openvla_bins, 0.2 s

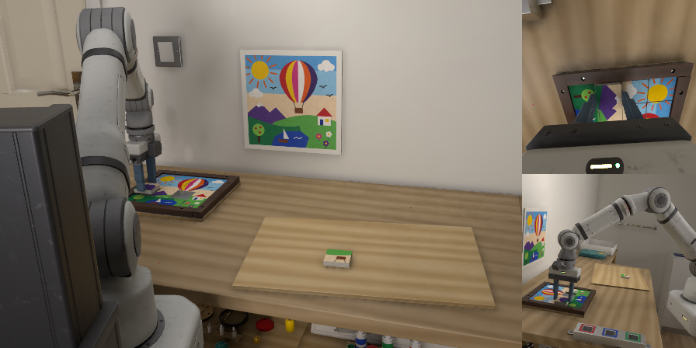R -297 23 1479, 4 94 34, 33 -33 88, 46. Base. Camera 561, -4 -94 -34

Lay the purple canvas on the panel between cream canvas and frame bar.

128 132 130 128 128 128 85 128 128 128
